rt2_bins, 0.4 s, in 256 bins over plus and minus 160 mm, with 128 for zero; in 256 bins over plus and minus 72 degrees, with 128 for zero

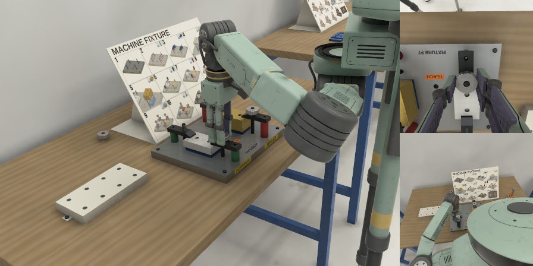R 494 107 88, 0 0 -100, 30 95 0, 34. Base. Camera 193 1017 581, 33 -83 -45, -94 -34 -6

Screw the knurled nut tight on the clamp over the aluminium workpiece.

0 128 128 129 128 128 128 150 128 128 128
